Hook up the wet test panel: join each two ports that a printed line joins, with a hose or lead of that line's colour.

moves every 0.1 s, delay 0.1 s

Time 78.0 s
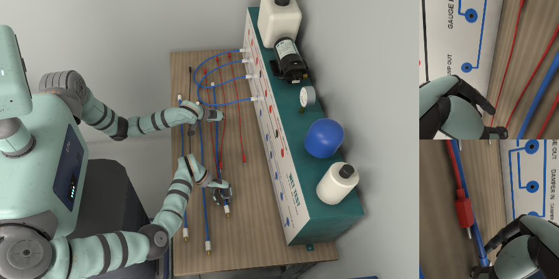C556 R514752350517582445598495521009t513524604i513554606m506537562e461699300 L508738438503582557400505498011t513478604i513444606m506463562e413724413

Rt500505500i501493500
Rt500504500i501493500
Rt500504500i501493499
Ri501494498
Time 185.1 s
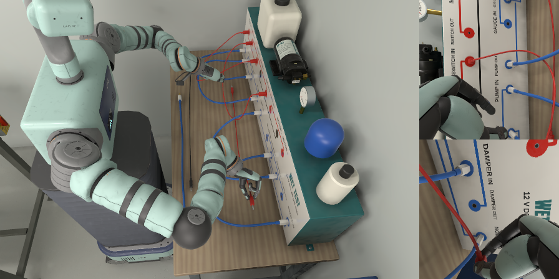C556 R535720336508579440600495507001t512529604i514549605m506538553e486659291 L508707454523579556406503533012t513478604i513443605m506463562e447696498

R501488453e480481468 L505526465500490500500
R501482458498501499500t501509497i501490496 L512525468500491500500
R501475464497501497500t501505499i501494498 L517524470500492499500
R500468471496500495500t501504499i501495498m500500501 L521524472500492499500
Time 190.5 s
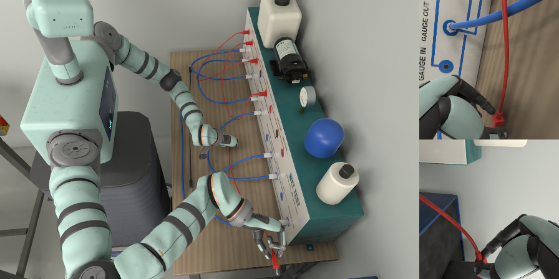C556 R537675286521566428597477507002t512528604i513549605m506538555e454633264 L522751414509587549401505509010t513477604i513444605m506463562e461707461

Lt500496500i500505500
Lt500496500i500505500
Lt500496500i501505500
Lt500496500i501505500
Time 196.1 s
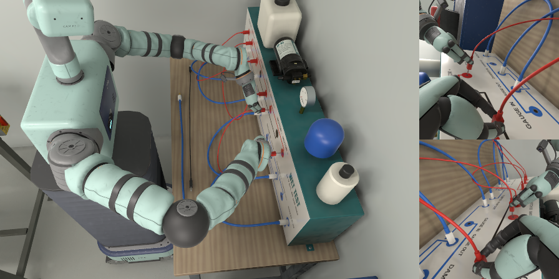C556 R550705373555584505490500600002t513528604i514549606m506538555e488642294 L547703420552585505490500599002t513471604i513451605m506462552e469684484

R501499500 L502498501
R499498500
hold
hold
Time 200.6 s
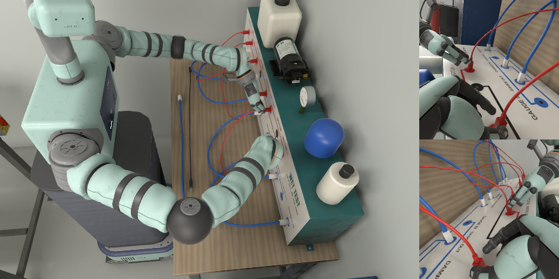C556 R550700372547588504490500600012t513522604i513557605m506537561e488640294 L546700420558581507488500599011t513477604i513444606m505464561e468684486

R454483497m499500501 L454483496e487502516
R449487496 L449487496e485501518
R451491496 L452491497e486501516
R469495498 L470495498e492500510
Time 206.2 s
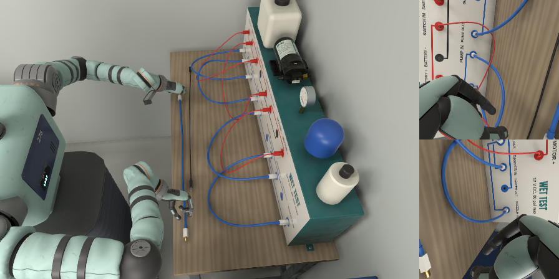C556 R480728328517582445597496523011t512523604i512556605m505537562e464659279 L468728465508582557400505507011t513477604i513444606m505464562e372695465

R495530500500512499500 L494529521500488500500
R497518500500507499500 L496517511501492500500
R498505499 L498504502
R498499498501500500500
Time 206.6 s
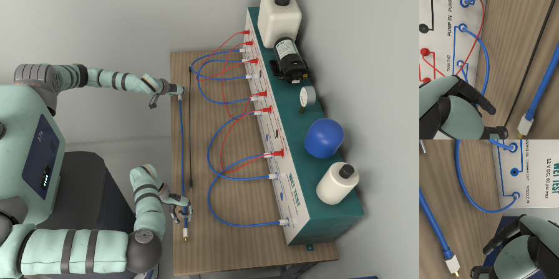C556 R479738328510581442599494509011t512523604i512556605m505537562e463668287 L466738473499582558400505492011t513477604i513444606m505464562e371701461

L499498498
hold
hold
R501499499 L500498499
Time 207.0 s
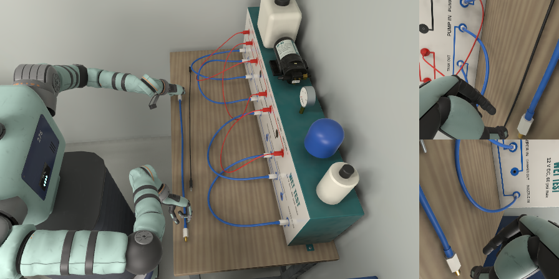C556 R478738328510582443599494509011t512523604i512556605m505537562e463668286 L466738473499581558400505492011t513477604i513444606m505464562e371701461

R502499499 L501498498
L501498498
hold
hold
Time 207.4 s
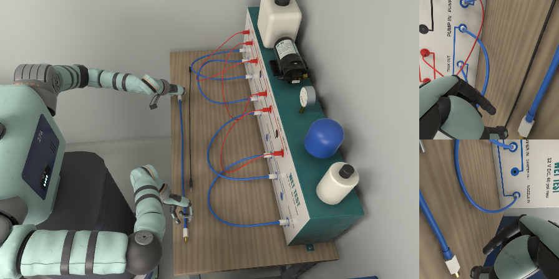C556 R479738328510582443599494509011t512523604i512556605m505537562e463668286 L467738473499581558400505492011t513477604i513444606m505464562e372701461

R498511501 L499512500500499499500
R498524503 L500525501
R498525502 L501524501499499499500
R498519501 L500519500
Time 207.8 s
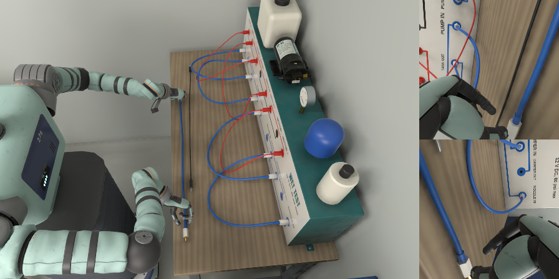C556 R479747329509581443599494508011t512523604i512556605m505537562e461674288 L467747473499582557401505491011t513477604i513444606m505464562e372704458

R498515500 L499514499
R499511499 L499510499
R499505499 L499505499
hold
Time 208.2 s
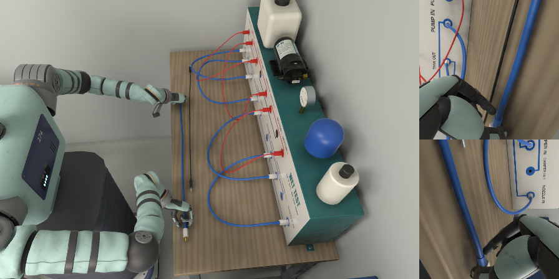C556 R479752329510581443599494509011t512523604i512556605m505537562e459678289 L467752473499582557401506490011t513477604i513444606m505464562e372705456

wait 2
Rt500505500i500496500 Lt500496501i500506500
hold
Ri500496500 Lt500496500i500507499
Rt500504500i500496500 Lt501494500i501507500
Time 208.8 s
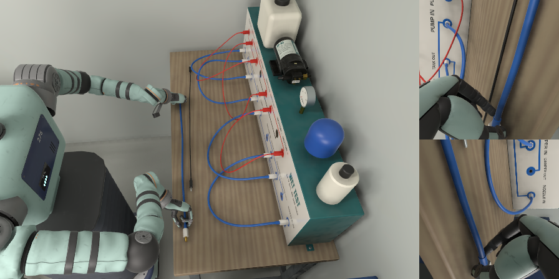C556 R478752329510582443599494509007t512526604i513554605m505537562e459678289 L467752473499582557401506490007t512476605i513448606m505464562e372705456

Rt500504500i500496500 Lt501493500i501506500
Ri500495500 Lt501494500i501506500
Rt500504500 Lt501496498i500505498
Rt500502499 Lt502492497i501509496m500500498
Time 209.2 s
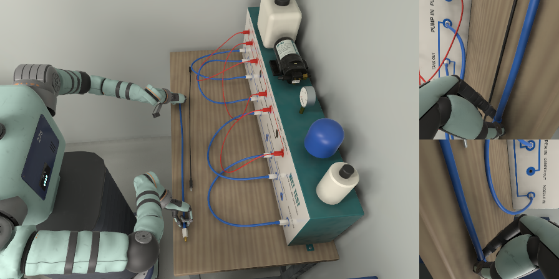C556 R478752329510582443599494509001t513529605i513550606m505537562e459678289 L467752473499582557401506490001t512472606i514452607m505464562e372705456

Rt501508498i502491497m500500499 Lt502487496i502514495m500500497
Rt501513496i502487495m500500497 Lt502490498i502510498
R499495499t501514496i502486495 L499495499m500500497
R498489500m500500497 L498489498m500500497
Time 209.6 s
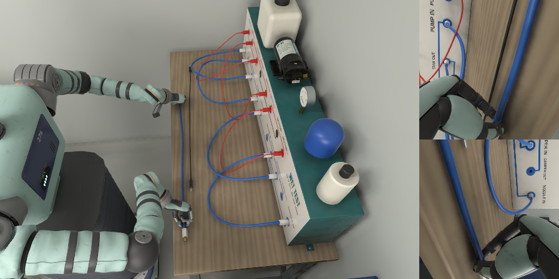C556 R478752329510582443599494509000t513531604i513549606m505537560e459678289 L467752473499582557401506490001t512472605i514454606m505464560e372705457

R495480502m500500497 L495479497e497492506
R491470502 L491470495e494490508
R491473501m500500497 L491473495m500499498e494493506
R494487500 L496486496t501488497i501511497e499497503
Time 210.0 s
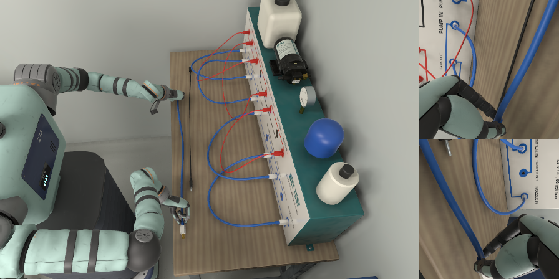C556 R476743330510582443599494509000t513531605i513549606m505537557e462671289 L465743472499582557401506491001t512472605i514454606m505464557e369702459

R498496500 L499495498t501489497i500509497
Rm500500498
Li501509497
hold
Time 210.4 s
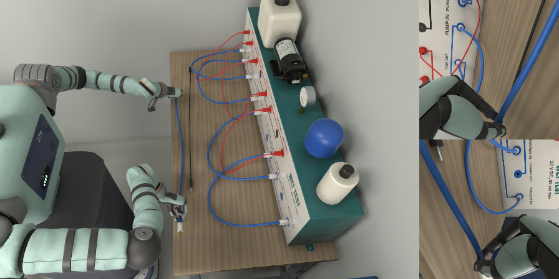C556 R475741331510582443599494509000t513531605i513549606m505537555e462671289 L464741472499582557401506491002t512473606i514455606m505463556e369702460

R498488501500496501500m500501498 L499487497500504500500
R498472505500489501500 L499471494500511500500
R497463508500485501500 L499463490500514501500
R497462510500484501500 L499462488500515501500t502487497
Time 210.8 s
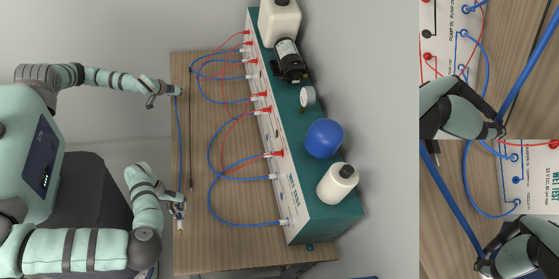C556 R475735332513582444598495517000t513531605i513549606m505538553e463667288 L465735471504582557400506498002t512473606i514455606m505463556e368698463

R497466512500484500500 L499465485500516501500t502486496i502510496m500500499
R497471514500484500500 L499470483500516501500t502485496i502511496m500500498
R497474516500483501500 L500474482500515501500t502483495i502513495
R497475517500483501500 L500475481500515500500t502482495i502514495
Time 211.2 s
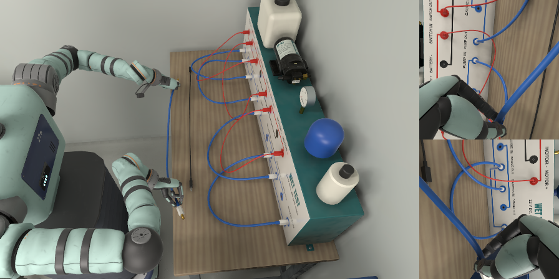C556 R474719339528582450590496544000t513531605i513549606m505538553e465657284 L465720463517582555403504525001t512473606i514456606m505463554e366682472

R497475518500484500500 L500475480500516500500t502481494i503515494m500500499
R496476518500484500500 L500475480500516501500
R497482513500488501500 L500481485500511501500
L499491493
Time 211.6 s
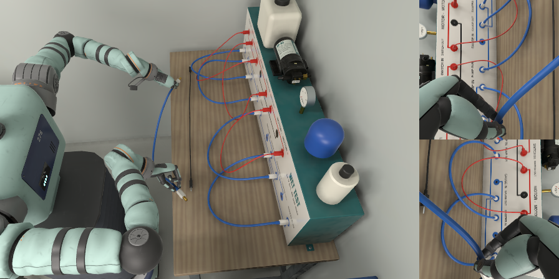C556 R474710347538582457578497563000t513531605i513549606m505538553e465653284 L466710456528582550411503545001t511473606i514455606m505463553e366672475

L499497498t502484495i502514495
Lt502487497i502510497
Lt502489497i502509497m500500501
R499498499
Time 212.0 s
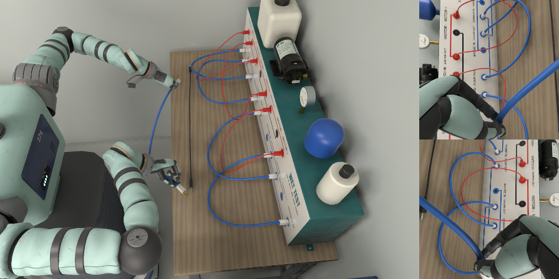C556 R474708348539582459575498566000t513531605i513549606m505538553e465652283 L466708454529582549412503548001t511473606i514455606m505463553e367670475

Lm500500502
hold
hold
hold
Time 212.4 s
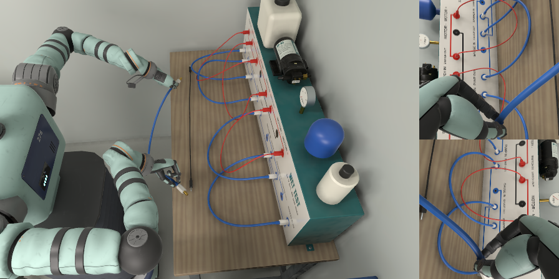C556 R474708348539582459575498566000t513531605i513549606m505538553e465652283 L466708454529582549412503548002t512474606i515456606m505463555e367670475

Re499508499 L498498499
Re497529493
R498499499e493549490 L499498499
Re488556492 L499498499500501500500
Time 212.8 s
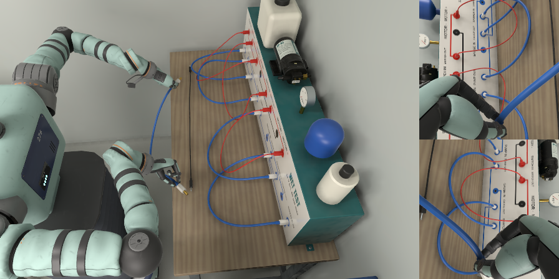C556 R474708349539582459575498566000t513531605i513549606m505538553e463664281 L465709454529582549412503548002t512474606i515456606m505463555e366670475

Re482557495 L499498499
R499499499e477556500
Re474554504
Re471550508
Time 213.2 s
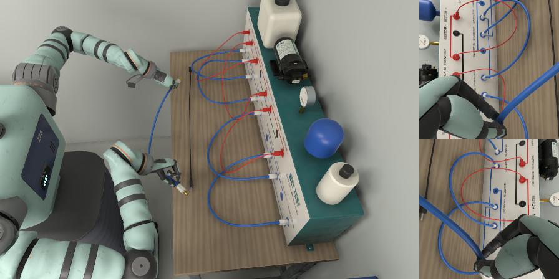C556 R474708348538583459575498566000t513531605i513549606m505538553e454688280 L465708454530582548413503549002t512474606i515456606m505463555e366670475

Re471542510
Re481524507
hold
hold
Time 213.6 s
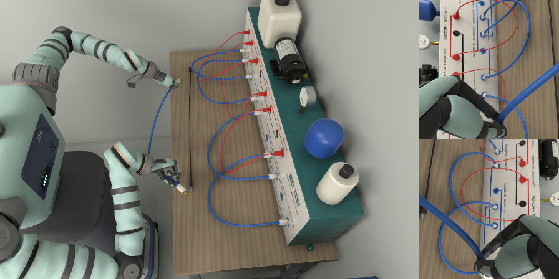C556 R474708348538583459575498566000t513531605i513549606m505538553e446700283 L465708454530582548413503549002t512474606i515456606m505463555e366670475

hold
B503506500
B509517500
B515530500
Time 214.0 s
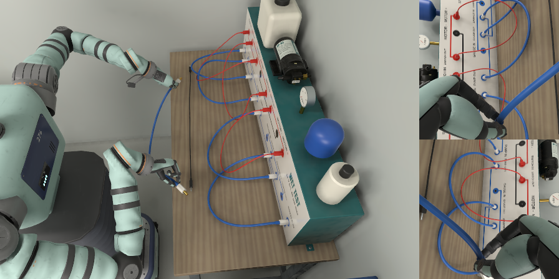C556 R474708349539582459575497566000t513531605i513549606m505538553e447700286 L466708455530582549413503549002t512474606i515456606m505463555e368670479

R502500506499500500500 B520541500
R502500507 B524548500
B525550500
B524546500
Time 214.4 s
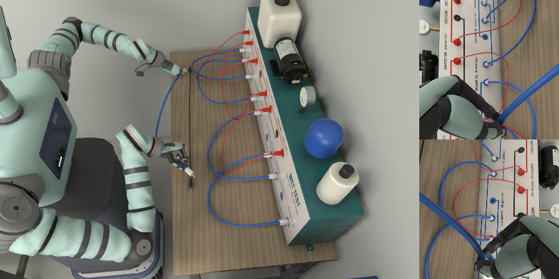C556 R482708370539582458575498566000t513531605i513549606m505538553e456700307 L474709476530582548413503549002t512474606i515456606m505463555e376670500

B520539500
B514528500
B507514500
hold
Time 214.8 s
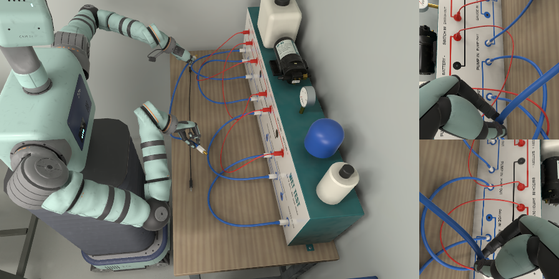C556 R489709386539582458575498566000t513531605i513549606m505538553e460700319 L481709492529583548413503549002t512474606i515456606m505463555e381670512

hold
hold
hold
hold
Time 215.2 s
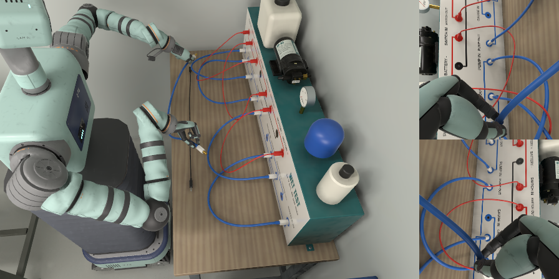C556 R489708385539582459575497566000t513531605i513549606m505538553e461700320 L480708491530582549413503549002t512474606i515456606m505463555e381670513

hold
hold
hold
hold
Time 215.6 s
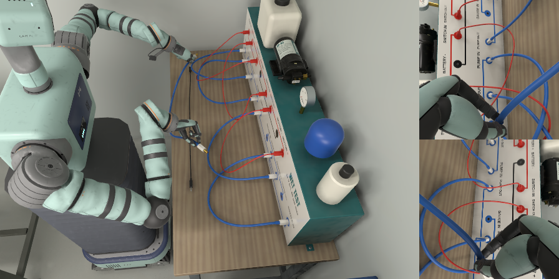C556 R489708386539582458575498566000t513531605i513549606m505538553e461700320 L481709492530582548413503549002t512474606i515456606m505463555e381670513

hold
hold
R508502491500495500500 L508501479500505500500
R516505481500490500500 L516503457500510500500
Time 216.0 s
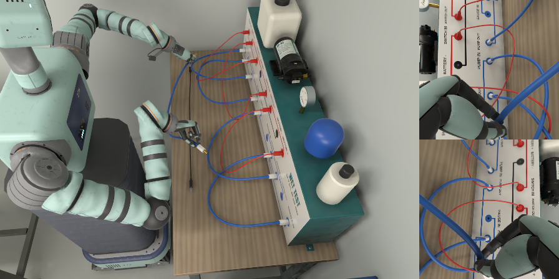C556 R489709385540582459574498567000t513531605i513549606m505538553e463698316 L481709491530582548413503550002t512474606i515456606m505463555e384671513

R520507475500489501500 L519502449500512500500t502486496i501509497
R519507475500489501500 L519502449500513501500t502485496i501510496
R518506477501489501500 L518503450500513501500t501484496i501512496m500500499e538526487
R518506479501489501500 L518503451500512500500t502483495i502513495m500500498
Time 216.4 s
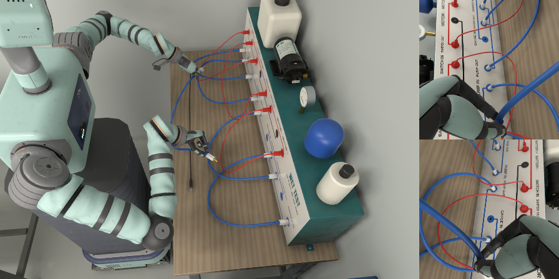C556 R498712375545582466562499578000t513531605i513549606m505538553e465688297 L490711469537582542424501565002t512474606i514456606m505463555e401681509

R518506479500489501500 L518503451500512500500t502481494i502514495
R518506478500489501500 L518503451500513500500t502481494i502516494
R518507477501489500500 L519504451499513500500t502481494
R519507477501489500500 L519503451499512500500
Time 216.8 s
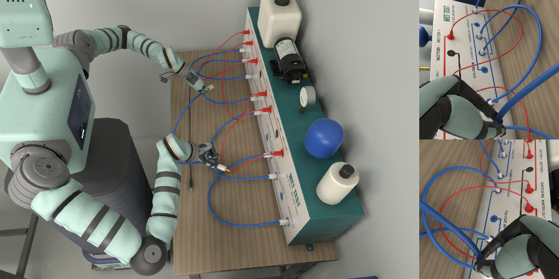C556 R507716366550583474548499588000t513531605i513549606m505538553e462681283 L499713447545582535437501578001t512473606i516456606m505463553e418690500

R518507478500489501500 L518503451500512500500
R518507479500489501500 L518503451500513500500
R518506479500489501500 L518503452500513500500
R518506479500489501500 L518504453499512501500
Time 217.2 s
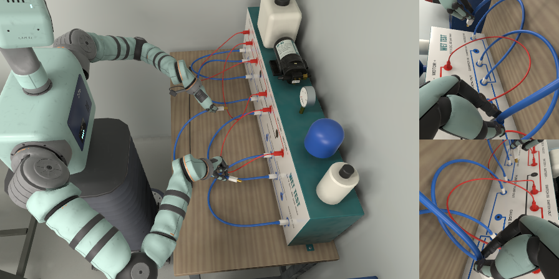C556 R516720357553583482532500595000t513531605i513549606m505538553e458674274 L508716425550583526453500588000t511472606i519456606m505463553e433694488

R519507480500489501500 L520505456499512501500
R519508482501489500500 L521507461500512500500e524503469
R519509487501489500500 L521510475500509500500e517502476
R519510492500490500500 L521512490499505500500
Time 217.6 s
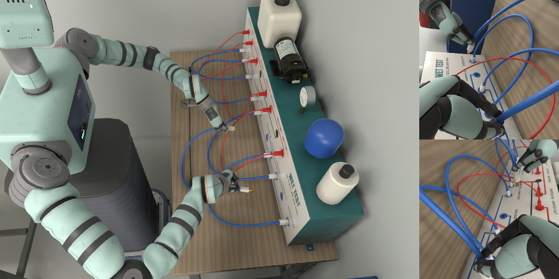C556 R525724348554584492516499599000t513531605i513549606m505538553e459667272 L518719406553583517470499595000t510472606i519456606m505463553e444694475

R520510496499491500500 L522515501499504500500
R520511498499491500500 L523517505499504500500
R520511499500491500500 L524517507499503499500
R521511499500491500500 L524518507500503499500
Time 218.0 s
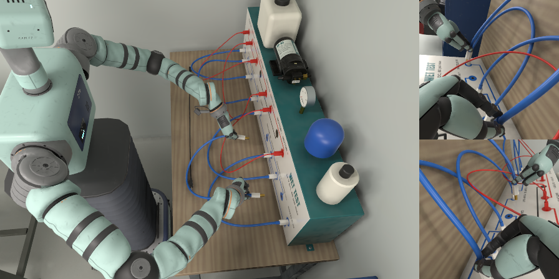C556 R535730346554584499502500600000t513531605i513549606m505538553e463667277 L528727405553583513476500597000t510472606i519456606m505463553e448693471

R520512499499491500500 L524518506500503500500
R518511499500492500500 L522515506500503500500
R510506500500495500500 L513509504
hold
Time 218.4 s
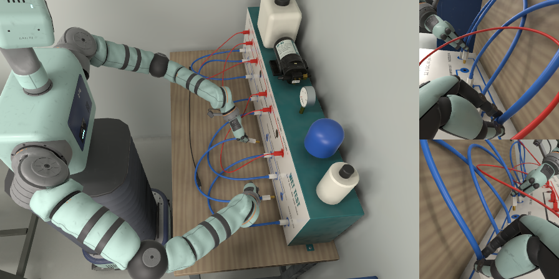C556 R544735346553585506489500599000t513531605i513549606m505538553e465676285 L539735407554584511480500598000t510472606i519456606m505463553e452692465

Lt503484495i497513495
Lt503487497i497509497
Lt503489497i498508497m500500501
hold
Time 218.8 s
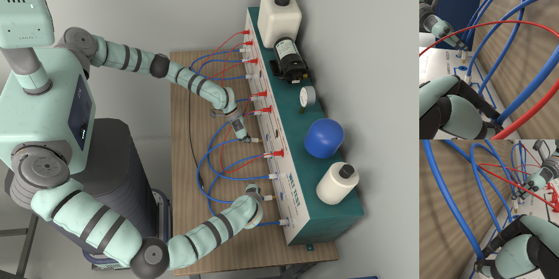C556 R544735346553584506489500599000t513531605i513549606m505538553e465676285 L539735407554583511480500598001t509473606i514456606m505463553e452692465

L499499501m500500502
R498498501
hold
R498498501
